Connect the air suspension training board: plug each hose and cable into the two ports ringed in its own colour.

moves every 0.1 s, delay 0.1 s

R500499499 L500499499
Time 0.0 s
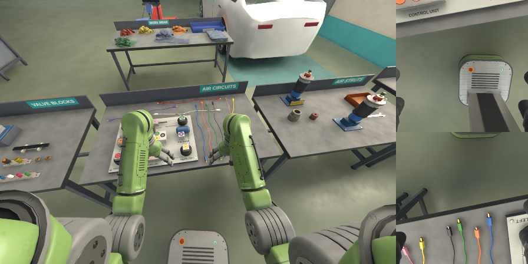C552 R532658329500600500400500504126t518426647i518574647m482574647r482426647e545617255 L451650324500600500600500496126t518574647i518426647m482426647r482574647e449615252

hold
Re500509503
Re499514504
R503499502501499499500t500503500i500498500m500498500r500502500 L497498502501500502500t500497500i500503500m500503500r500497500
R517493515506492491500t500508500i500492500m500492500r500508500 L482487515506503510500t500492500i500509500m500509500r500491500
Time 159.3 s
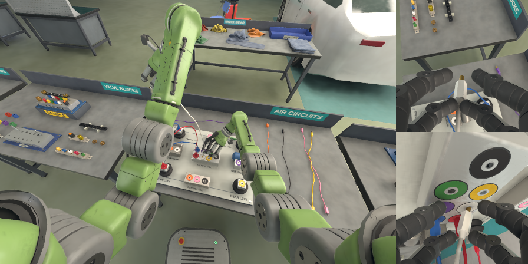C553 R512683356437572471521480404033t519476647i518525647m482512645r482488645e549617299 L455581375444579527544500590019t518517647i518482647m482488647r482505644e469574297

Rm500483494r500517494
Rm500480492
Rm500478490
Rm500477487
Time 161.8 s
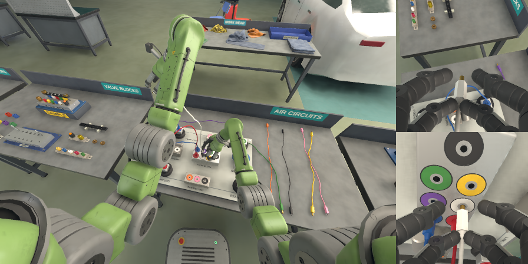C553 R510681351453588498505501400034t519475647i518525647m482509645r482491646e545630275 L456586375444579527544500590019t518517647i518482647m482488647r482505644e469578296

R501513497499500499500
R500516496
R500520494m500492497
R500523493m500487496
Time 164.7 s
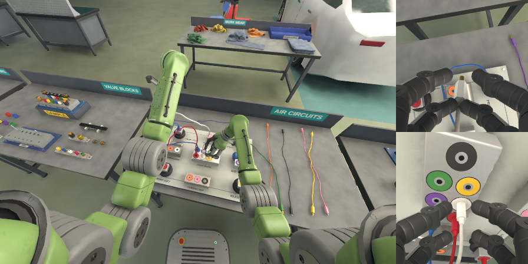C553 R515674351454589498505500400019t519483647i518518647m482518647r482481646e546628275 L455619375463591516542502591019t518517647i518482647m482488647r482505644e462590295

R511469500 L502544497489498478500
R507479500r500501500 L504536497488498475500
R504488500 L505531497488498473500e479499515
L506530496488498473500e478504516
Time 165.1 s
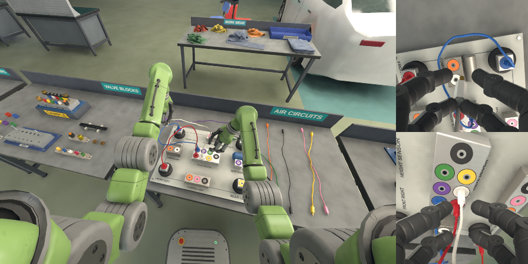C553 R520662351453589498505500400019t519483647i518518647m482518647r482482646e548623276 L457638374494600499541504591019t518517647i518482647m482488647r482505644e455592298

Re500499503 L506532495489498475500e479510516
Re500498502 L508537493491497480500e485517511
L511545491494497488500
L511547491497498495500
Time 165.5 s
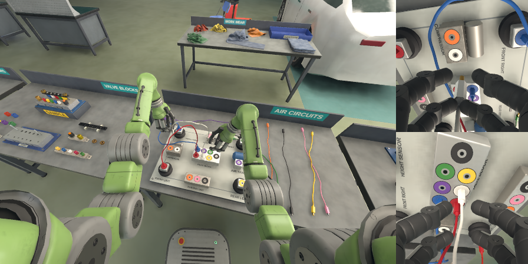C553 R520661351454589497505500400019t519483647i518518647m482518647r482482647e548621276 L461652371526595484538505592019t518517647i518482647m482488647r482505644e448594304

L509545492
L505537492
R500499499 L502529491
L498520489
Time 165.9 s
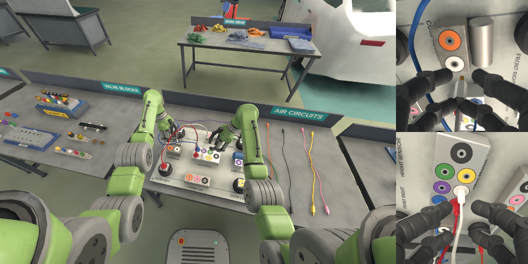C553 R520661351454589497505500400019t519483647i518518647m482518647r482482647e548621277 L464669368528594482538506592019t518517647i518482647m482488647r482505644e448605302

L497512490
L497506492
hold
hold
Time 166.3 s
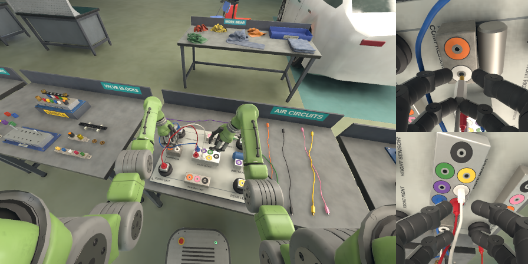C553 R520661351454589497505500400019t519483647i518518647m482518647r482482647e548621277 L463674365528594483537506593019t518517647i518482647m482488647r482505644e448610299

hold
hold
hold
L500501498
L501503497
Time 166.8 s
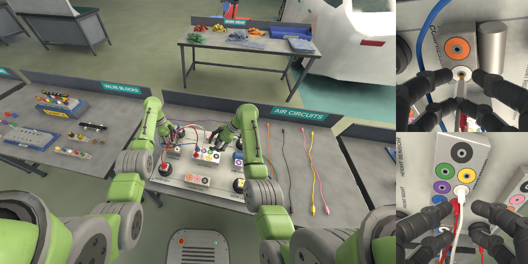C553 R520661351454589497505500400019t519483647i518518647m482518647r482482647e548621277 L463674365528594483537506593019t518517647i518482647m482488647r482505644e447610299

L501504497
L501505498
L501505499
L500505499
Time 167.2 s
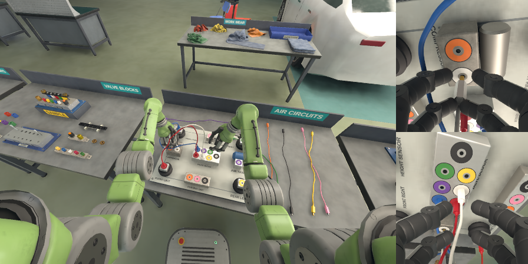C553 R520661351454589497505500400019t519483647i518518647m482518647r482482647e548621277 L463676365528594483537506593019t518517647i518482647m482488647r482505644e447611298

L500504498r500495499
L500503498r500493498
L500503498r500491498
Lr500489497
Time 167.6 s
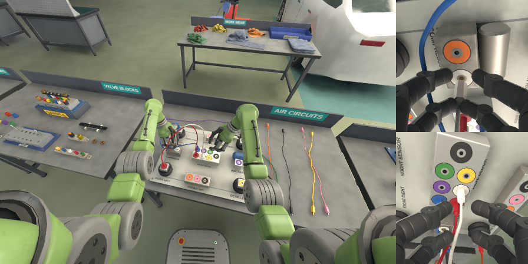C553 R520661351454589497505500400019t519483647i518518647m482518647r482482647e548621277 L463677365528594483538505593019t518517647i518482647m482488647r482505644e447612299

Lr500487496
L500506497501500500500r500485494
L501511497504500499500
L501516495504500498500
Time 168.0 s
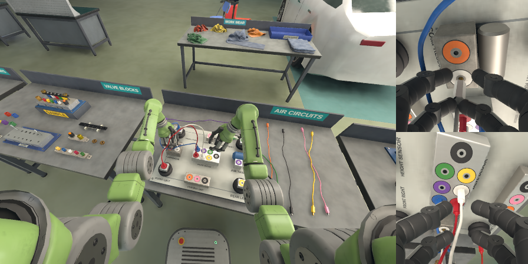C553 R520661351454589497505500400019t519483647i518518647m482518647r482482647e548621277 L463677366529594484538505593019t518517647i518482647m482487647r482504644e447612299

L501520494502500499500
L501525493r500500499
L502525493r500500499
L502526493r500500499
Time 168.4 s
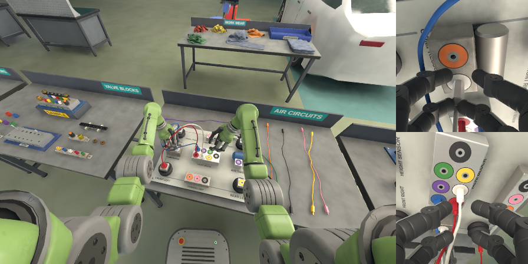C552 R520661352454589498505500400019t519483647i518518647m482518647r482482647e548621279 L463680367531594488538499593019t518517647i518482647m482486646r482503643e447615298

L502525494r500497500
Lr500494502
Lr500488501
hold
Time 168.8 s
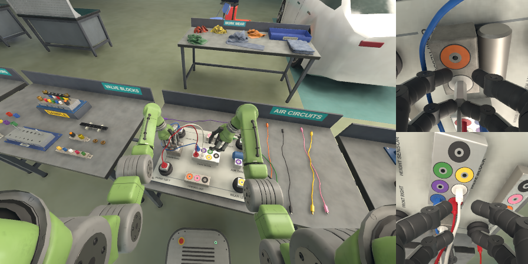C552 R520661352454589498505500400019t519483647i518518647m482518647r482482647e548621280 L463681367532594488538499593019t518517647i518482647m482488644r482506641e446616299

hold
hold
L501518493
L500512494
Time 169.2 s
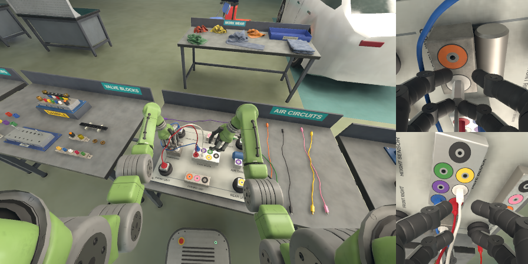C552 R520661352454589498505500400019t519483647i518518647m482518647r482482647e548621279 L463680367532594488538499593019t518517647i518482647m482485645r482503642e446615299

L500506496r500499501
L500502497r500499500
L500501496501500502500r500498499
hold
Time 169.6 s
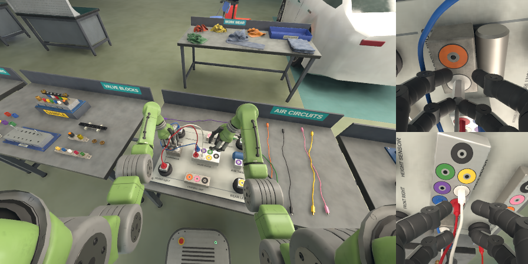C553 R520661351454589497505499400019t519483647i518518647m482518647r482482647e548621277 L463680366531594486538501593019t518517647i518482647m482487646r482504644e447614297

Lr500493498
Lr500490496
Lm500494500r500510502
Lm500492500r500515503
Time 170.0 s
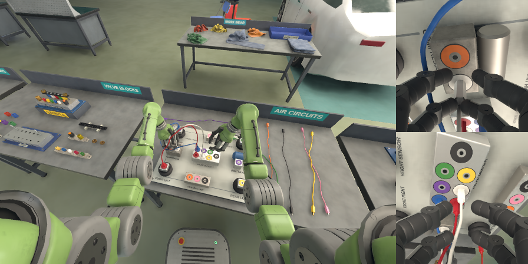C553 R520661351454589497505500400019t519483647i518518647m482518647r482482647e548621277 L463680365530594488537500593019t518517647i518482647m482488647r482506644e447615296

L500501498m500492500r500517504
L498492499500499500500r500509502
L495480499499498499500m500499500r500501500
R501499499500501500500 L494465499499495498500m500501500r500497499
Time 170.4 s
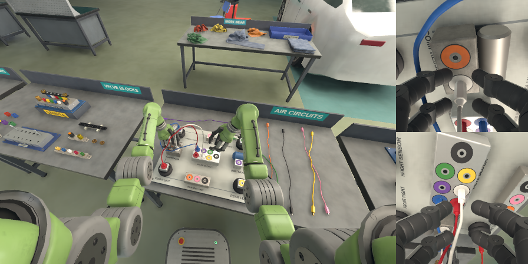C553 R520661351454589497505500400019t519483647i518518647m482518647r482482647e548621277 L463679365530594487537500593019t518517647i518482647m482481646r482521647e447615295

R501498499500503500500 L495453498499492496500
R503493499500511498500 L497448495499489495500
R505488499500520496500 L499448493498487494500m500501500
R506484499499527494500 L501450492498487493500
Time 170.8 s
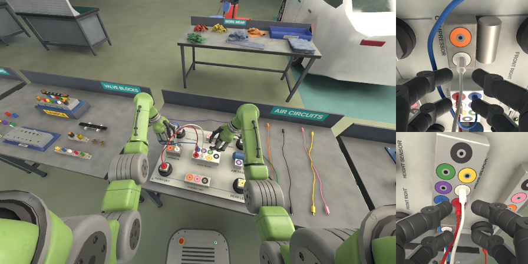C553 R520660351454589500498499400019t519483647i518518647m482518647r482482647e548621275 L461662364536593490527500596019t518518647i518482647m482482646r482518646e445608293

R506482500498532494500 L502450492498486493500
R506481502498534494500 L503452490499485493500
R506482502497534494500 L506456487499484494500
R505483502496535494500 L510463481499482496500
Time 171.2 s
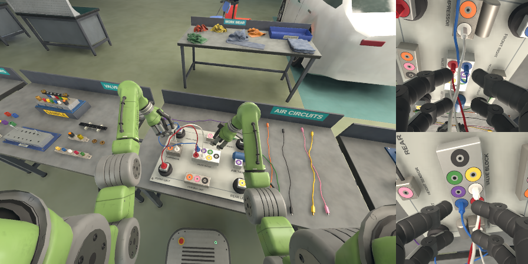C553 R523653352466593516456499410019t519483647i518518647m482518647r482482647e547620270 L462641362546589497506500600019t518518647i518482647m482482646r482518646e443598288

R505484503495535494500 L514470475500479497500
R504485504494534495500 L518480468500478500500
R504484505494534495500e492485513 L522490464499477502500
R503486506493535496500 L524500462498478503500
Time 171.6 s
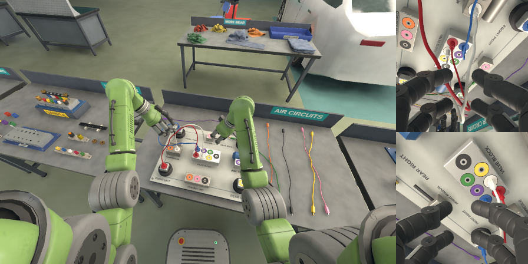C553 R526646354484596522418499443019t519483647i518518647m482518647r482482647e544615270 L467628353548587512477499597019t518518647i518482647m482482646r482518646e445602274

R503487507492535497500 L525506461497478504500
R503489508492535499500 L524510460496479505500
R503488509492535499500 L524510461496479505500
R503488509492535500500 L525513461495480505500
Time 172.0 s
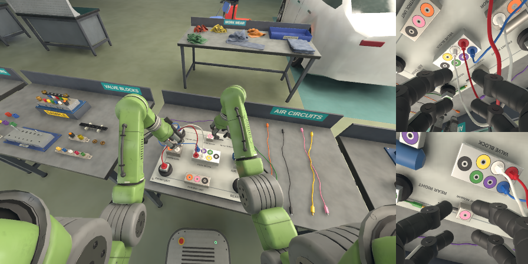C552 R527642358497599515401499490019t519483647i518518647m482518647r482482647e541607277 L476630337536590523447499585019t518518647i518482647m482482646r482518646e450613256

R504488510492535501500 L525516461494480505500
R505490511493535502500 L525518462494481505500
R505491512493535504500e502477524 L525518463494481505500
R505492512493535505500 L524518464494482504500
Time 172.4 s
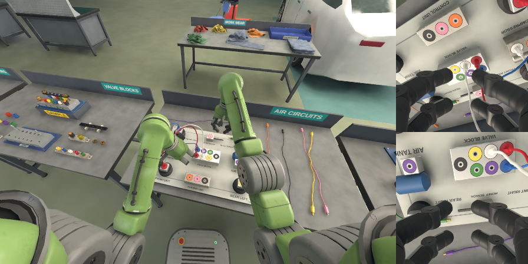C552 R529637362501600503408500540019t519483647i518518647m482518647r482482647e540594286 L486636322522594526425499566019t518518647i518482647m482482646r482518646e450616243

R506492513493535506500e506489524 L524519463493482504500
R507493513494535506500 L524521463492482503500
R508492514495535507500 L524521464492481503500
R509493513496535508500e513500514 L524520466492482502500
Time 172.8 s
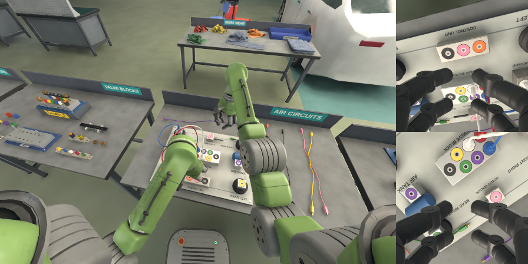C553 R531635367493600494439500579019t519483647i518518647m482518647r482482647e542589296 L495646307509597521410499544019t518518647i518482647m482482646r482518646e446615237

R509494513498535509500 L524520466492482502500
R510495512499535509500 L524521466492482501500
R511494513499535509500 L524521465491482501500
R511495512500534509500e513511499 L523522466491482500500
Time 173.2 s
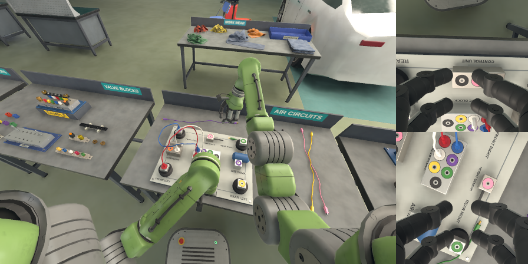C553 R534632373478598497486500599019t519483647i518518647m482518647r482482647e548587299 L505654292501599512402499519019t518518647i518482647m482482646r482518646e446615239

R511495512502534509500 L523523467491483500500
R511497511503535509500 L522524467491483499500
R512496511504535509500 L522523468492483498500
R512498510505535508500 L522523468492482498500
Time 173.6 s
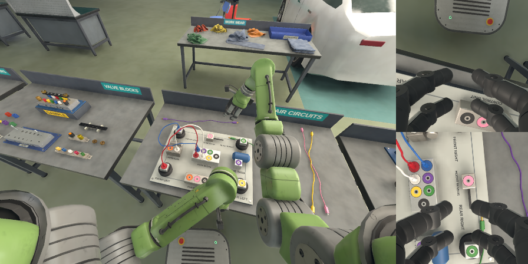C553 R539630379467594512536500593019t519483647i518518647m482518647r482482647e553590297 L514663278499600500400499494019t518518647i518482647m482482646r482518646e449615241

R512498509506534508500 L522523468491483498500
R510498508506532507500 L520522470492484497500
R509498507506528505500 L517520474493486497500
R506498505505521503500 L512514481495489497500
